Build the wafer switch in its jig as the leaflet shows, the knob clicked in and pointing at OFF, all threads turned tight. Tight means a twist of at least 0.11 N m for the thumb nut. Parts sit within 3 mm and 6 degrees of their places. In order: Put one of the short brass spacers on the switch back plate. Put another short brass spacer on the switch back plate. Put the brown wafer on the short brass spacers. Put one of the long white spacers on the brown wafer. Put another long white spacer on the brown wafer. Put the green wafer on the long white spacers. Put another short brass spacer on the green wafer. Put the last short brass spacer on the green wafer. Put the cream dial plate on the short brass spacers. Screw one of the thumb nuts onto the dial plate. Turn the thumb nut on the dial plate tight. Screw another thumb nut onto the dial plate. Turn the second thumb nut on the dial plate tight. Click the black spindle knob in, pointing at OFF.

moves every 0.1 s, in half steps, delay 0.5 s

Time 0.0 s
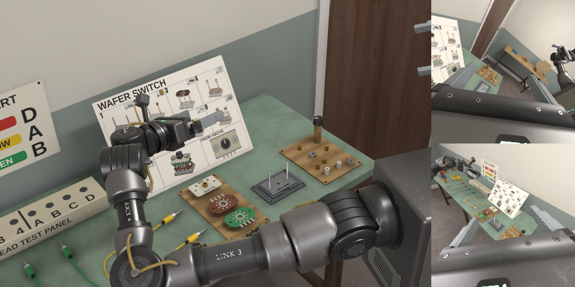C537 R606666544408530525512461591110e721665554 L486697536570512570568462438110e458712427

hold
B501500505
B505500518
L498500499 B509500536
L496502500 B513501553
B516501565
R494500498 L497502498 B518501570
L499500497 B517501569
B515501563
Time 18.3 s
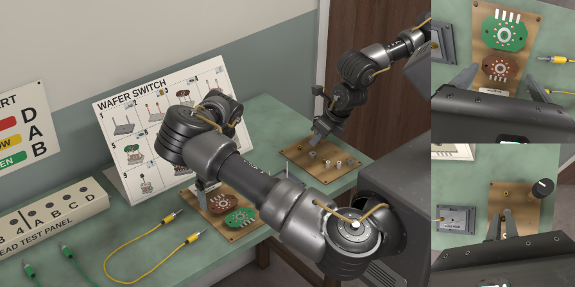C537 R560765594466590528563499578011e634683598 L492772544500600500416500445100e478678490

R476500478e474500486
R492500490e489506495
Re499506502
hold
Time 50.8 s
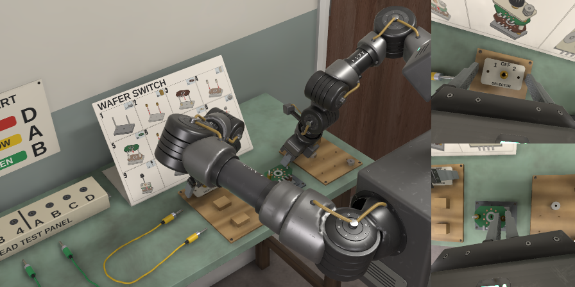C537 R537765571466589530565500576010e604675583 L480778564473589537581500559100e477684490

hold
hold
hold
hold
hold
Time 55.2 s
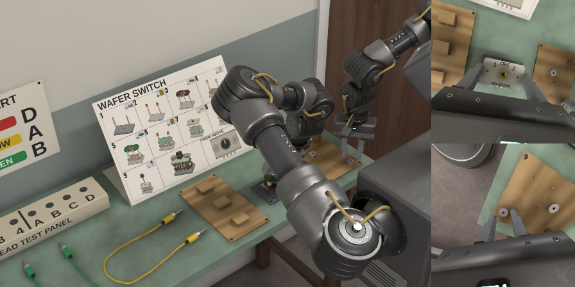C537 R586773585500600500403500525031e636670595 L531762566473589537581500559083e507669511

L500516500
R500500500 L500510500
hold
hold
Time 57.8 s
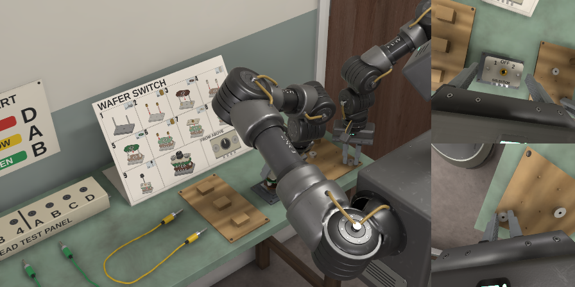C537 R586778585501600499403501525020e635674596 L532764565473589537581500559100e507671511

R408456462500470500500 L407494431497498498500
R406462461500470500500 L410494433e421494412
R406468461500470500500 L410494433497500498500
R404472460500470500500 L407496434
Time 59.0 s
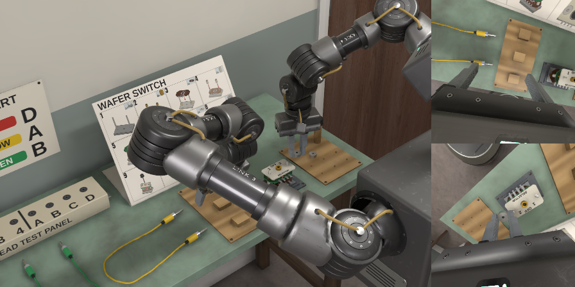C537 R545755569501600500402501479020e601660575 L490752528475591533580500560100e469663466

hold
hold
hold
hold
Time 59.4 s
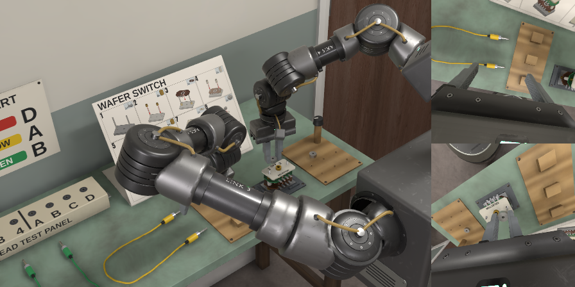C537 R526754561501600500407500464020e587662563 L480752521475591533580500560100e464665455

R501514503
R502526501
R502532501
R500526500
R500520500
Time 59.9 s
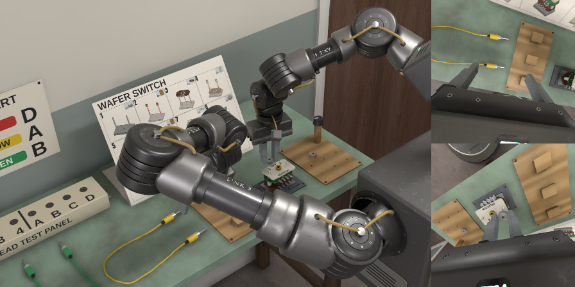C537 R525754560500600499407500464020e585663561 L480752521475591532580501560100e464665455

R500514500
R500512500
R500514500502508501500
R500510500502550501500
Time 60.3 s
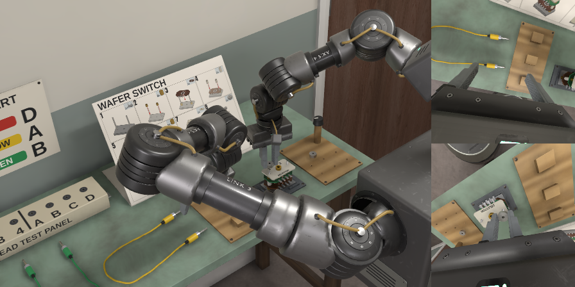C537 R525757561500600499407500464020e585665561 L480752521475591532580501560100e464665455

R500504500500596500500
R502502501498626499500
R502502501498632499500
R500502500500632500500
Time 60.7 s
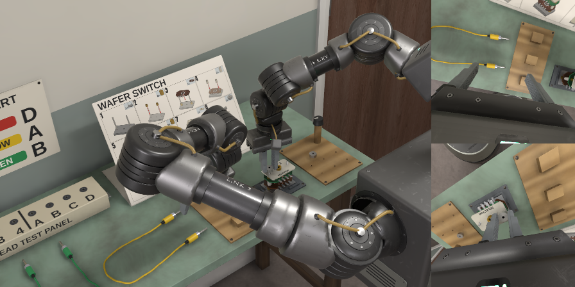C537 R525761561500600499407500464020e584668562 L480752521475591532580501560100e464665455

R500502500501634498500e500514504
R501502498500634500500e499504502
R501502498500632500500e500498500
R501502498500632500500e501504503
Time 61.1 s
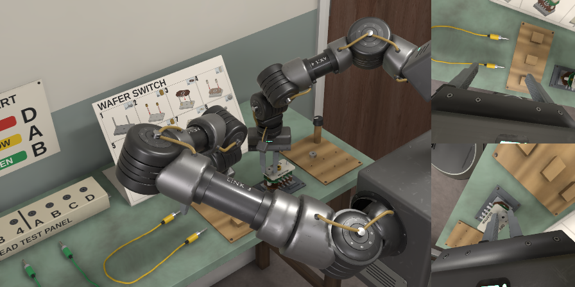C537 R525762561500600500401500516020e584672564 L480752521475591532580500560100e464665455

R500502500498632499500e500502500
R500502500498634499500e500500500
R501502498500634500500e500500500
R501502498501632498500e502500501
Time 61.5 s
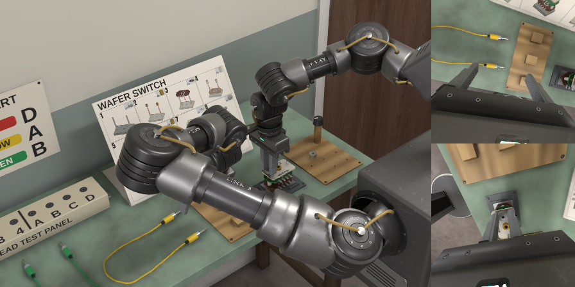C537 R525762561500600500450500587020e584675566 L480752521475591532580501560100e464665455

R501502498500632500500e498500499
R501502498498632499500e500500500
R500502500500634500500e499506502
R500502500498634499500e499506502
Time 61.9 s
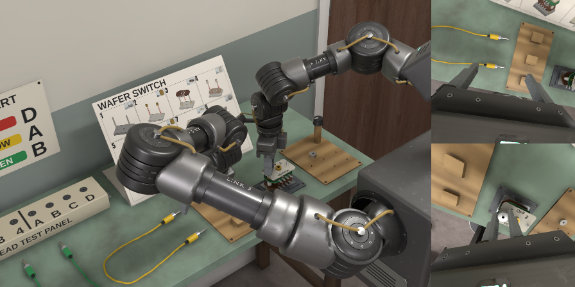C537 R525763561500600499537501593020e584675566 L481752521475591532580501560100e464665455

R500502500500634500500e498500499
R500502500500632500500e498496496
R500502500501630498500e499500497
R500502500498634499500e498502499
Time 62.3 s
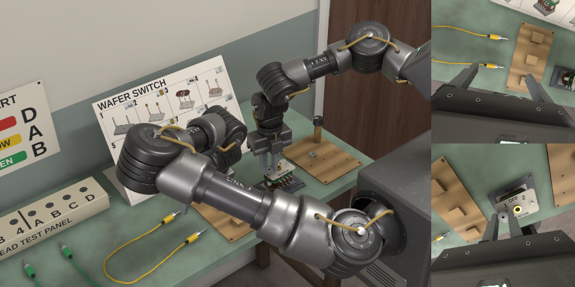C537 R525763561499600500595501530020e585675566 L480752521475591532580501560100e464665455

R500502500498632499500e498502499
R500502500500632500500e498502499
R500502500500632500500e498502499
R500502500500634500500
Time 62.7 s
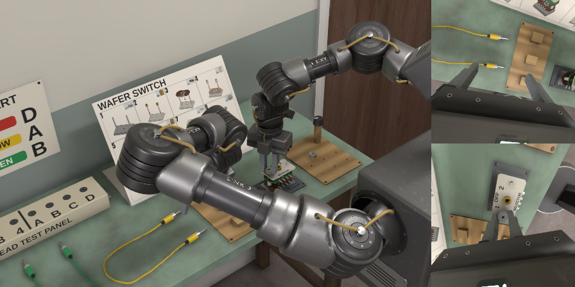C537 R525763561499600500583500444020e585675566 L480752521475591532580501560100e464665455

R500502500500626500500e499508502
R500502500500584500500
R500502500500536500500
hold
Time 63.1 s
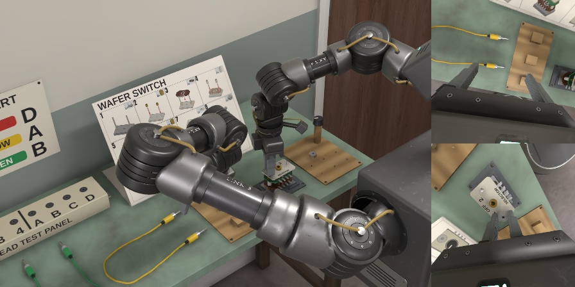C537 R525763561500600500508500400020e584675566 L481752521475591532580501560100e464665455

hold
R500502500500498500510
R500502500500498500506
hold
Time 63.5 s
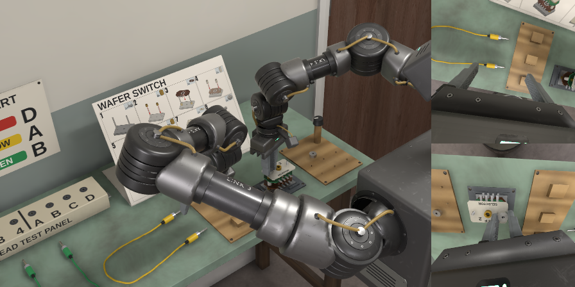C537 R525763561500600500438500422020e584676566 L480752521475591532580501560100e464665455

hold
R500498500500492500500
R500498500500450500500
R500500500500404500500e501476491
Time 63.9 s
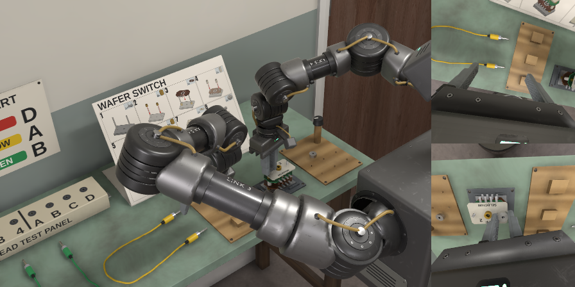C537 R525763561500600500432500427025e584677566 L480752521475591532580501560100e464665455

R500500500500376500500
R500500500500370500500
R500498500500368500500e501466484
R502498501499368502500
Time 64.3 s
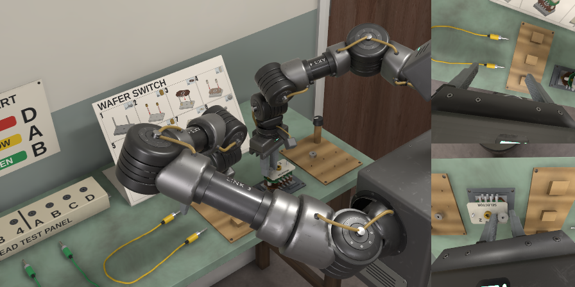C537 R525763561500600500436500423026e584677566 L480752521475591532580501560100e464665455

R502498501499368502500e503478492
R500500500500370500500e500494496
R500500500500368500500e499498497
R500500500500368500500e500500500
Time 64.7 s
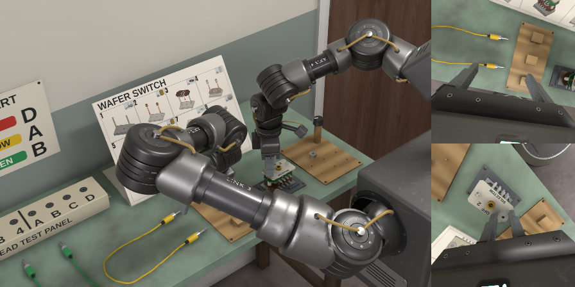C537 R525763561500600500512500401026e584672564 L480752521475591532580500560100e464665455

R500498500500366500500e500500500
R500500500500368500500e501498498
R500500500499368502500e501496498
R500498500499368502500e502498501
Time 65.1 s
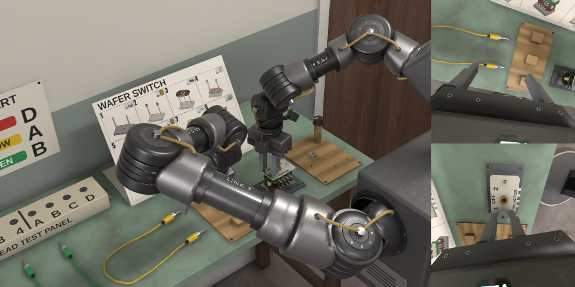C537 R525763561500600500585500447026e584668562 L480752521475591532580501560100e464665455

R501498498500366500500e502504504
R502500501502368501500e499504502
R500500500500368500500e500502500
R502500501500370500500e502500501
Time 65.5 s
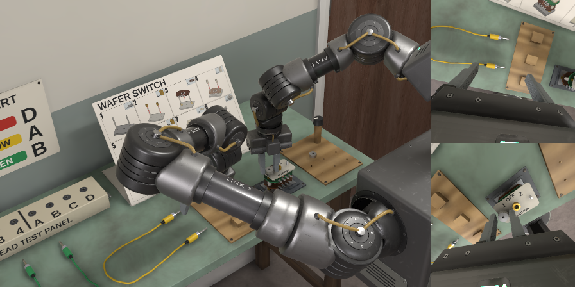C537 R525763561500600499598500522026e584668561 L480752521475591532580501560100e464665455

R500500500500368500500e499498497
R500500500499368502500e501496498
R500498500500368500500e501498498
R501498498500368500500e500500500
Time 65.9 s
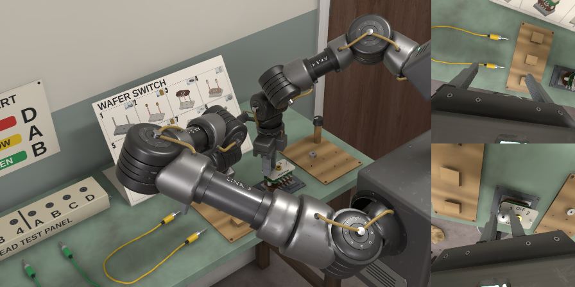C537 R525763561500600499533500594026e584668562 L480752521475591532580501560100e464665455

R500500500500366500500e500500500
R500500500500376500500e500498500
R500500500500418500500
R500500500500464500489
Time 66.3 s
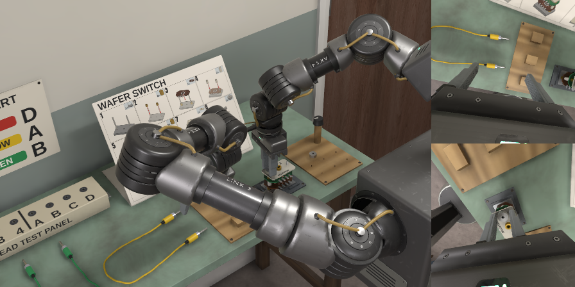C537 R525763561500600499448501585026e584667561 L480752521475591532580501560100e464665455

hold
hold
hold
R500498500500508500500
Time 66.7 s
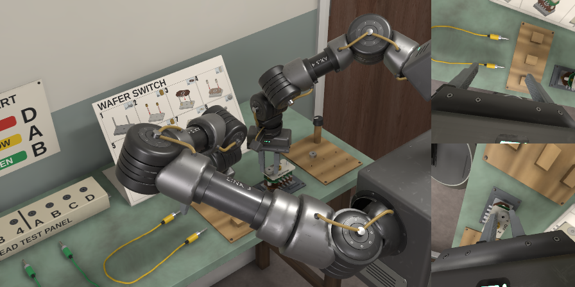C537 R525763561500600500403500525026e584667561 L480752521475591532580500560100e464665455

R500498500500550500500
R500498500500596500500
R501498498500626500500
R501498498500632500500
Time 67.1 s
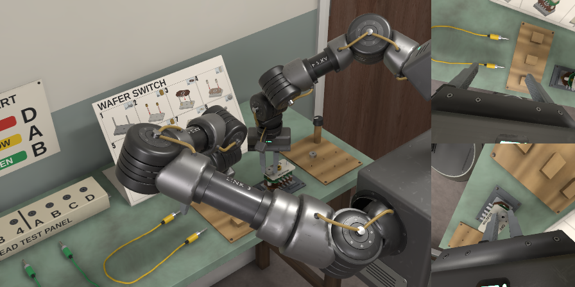C537 R525763561501600500400501509020e583667561 L480752521475591532580500560100e464665455

R501498498500634500500
R501498498500632500500e501522510
R500498500500632500500e504516509
R500498500500634500500e502504504
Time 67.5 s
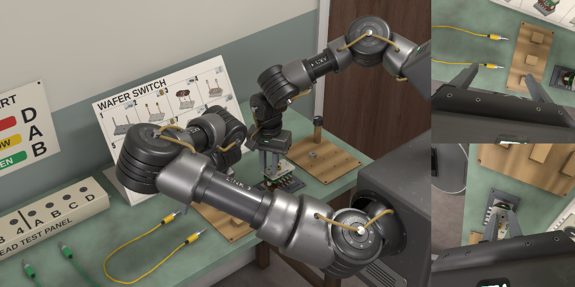C537 R525763561501600500412501548020e584669562 L480752521475591532580501560100e464665455

R500498500500632500500e502496501 L500498500
R500498500500632500500e501492498
R500498500500632500500e500498500
R500498500500634500500e501504503
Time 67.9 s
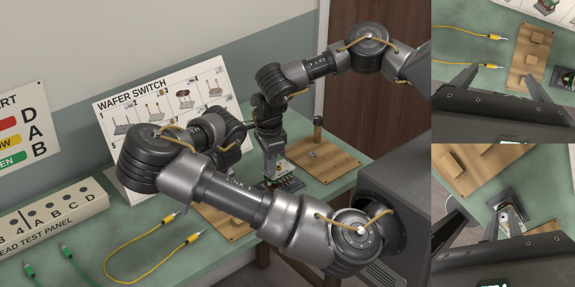C537 R525763561501600499483501599020e584675565 L480752521475591532580501560100e464665455

R500498500501634498500e500500500
R500500500501634498500e502502501
R500500500501632498500e502502501
R500500500500634500500e500500500
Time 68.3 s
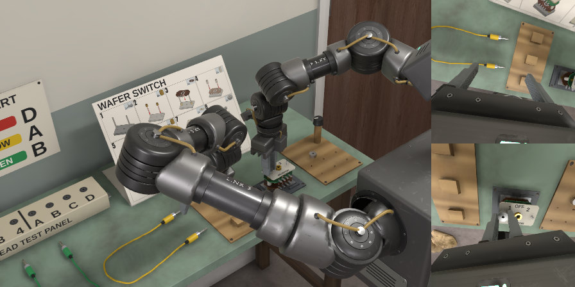C537 R525763561500600499558501582020e584675566 L480752521475591532580501560100e464665455

R502498501500632500500e499492497
R502498501500632500500e498498499
R500498500500634500500e498500499
R500500500500632500500e497502498
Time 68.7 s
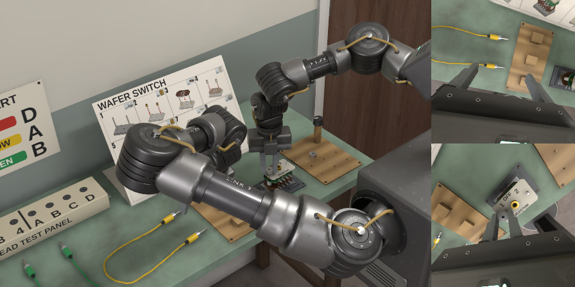C537 R525763561500600499600500494020e584676566 L480752521475591532580500560100e464665455

R501500498500632500500e498496496
R501498498500632500500e500502500
R501498498498634499500e500502500
R500498500498624499500
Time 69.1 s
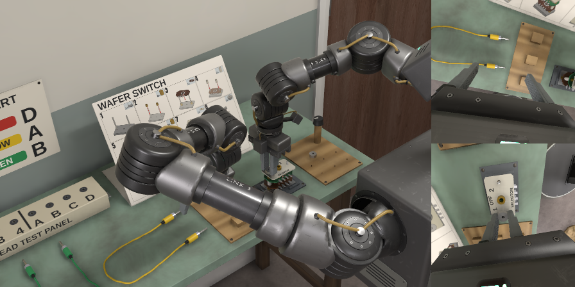C537 R525763561499600500558500419020e585675566 L480752521475591532580500560100e464665455

R502498501500582500500
R502498501500536500500
hold
hold
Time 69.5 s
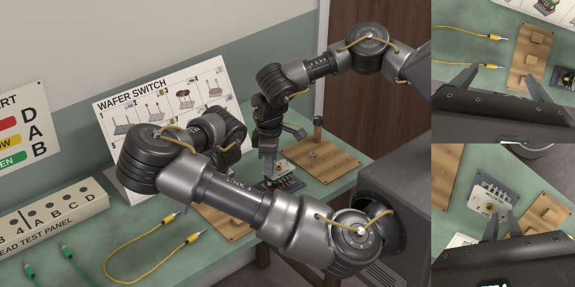C537 R525763561500600500473500404020e584675566 L480752521475591532580500560100e464665455

hold
R501500498500500500510
R501500498500500500506
hold
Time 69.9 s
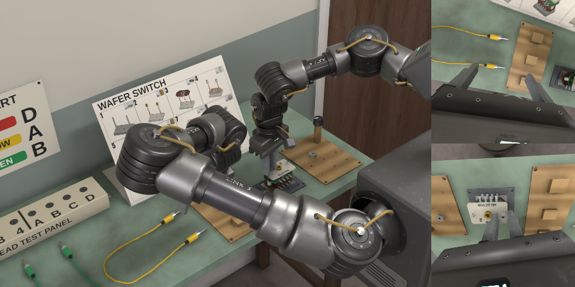C537 R525763561500600500431500427020e584677567 L480752521475591532580500560100e464665455

hold
R500498500500474500500e499488494
R500498500500426500500
R500498500500388500500
R500500500500372500500e501468487
R500500500499368502500
